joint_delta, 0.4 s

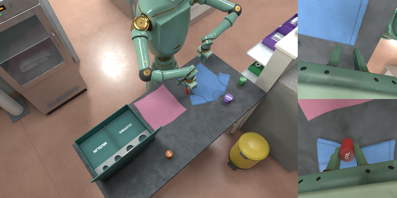R joints 67 34 -86 99 95 -99 10, 436 -148 70, 1 -1 -100, -100 8 -1, 33. L joints 74 38 -108 123 85 -89 28, 311 136 57, 1 0 -100, -100 0 -1, 31. Torso joints 395. Base. Camera 981 -820 1398, -43 26 -86, 62 78 -8

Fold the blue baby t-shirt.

R517469534347524512366487 B500500500
